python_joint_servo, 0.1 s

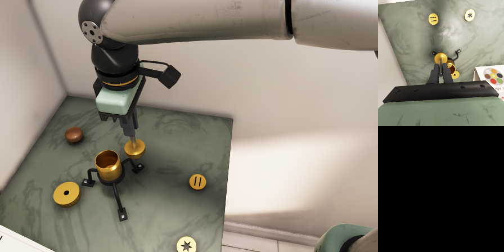R joints 13 25 -1 84 0 72 -15, 569 -134 1070, -1 0 -100, 0 100 0, 9. Torso joints 494. Camera 405 208 1492, 9 -65 -75, -99 -17 2
arm.servo_j([0.231, 0.434, -0.021, 1.464, 0.007, 1.250, -0.253])
arm.gripper.move(0.009)
torso.move(0.494)

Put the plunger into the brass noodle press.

arm.servo_j([0.194, 0.509, -0.012, 1.297, 0.005, 1.337, -0.206])
arm.gripper.move(0.000)
